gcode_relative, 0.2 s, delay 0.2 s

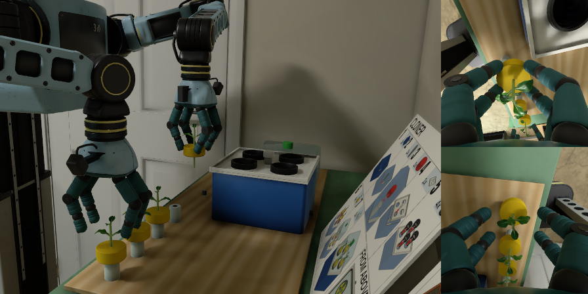R 295 -293 964, 0 0 -100, -100 4 0, 56, tips 19 -36 131, 19 36 131, -19 35 131, -19 -35 131. L 370 -35 1037, 0 -1 -100, 91 -42 1, 24, tips 19 19 131, 19 -22 131, -19 -23 131, -19 21 131. Base. Camera 554 -832 1219, -16 96 -22, 99 17 3

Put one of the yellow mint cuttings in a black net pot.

T1 G91 G1 X0.0 Y0.0 Z0.0 A0.0 B0.0 C0.0 S56.1
T2 G91 G1 X48.5 Y27.0 Z7.8 A0.3 B-0.3 C-0.6 S9.7
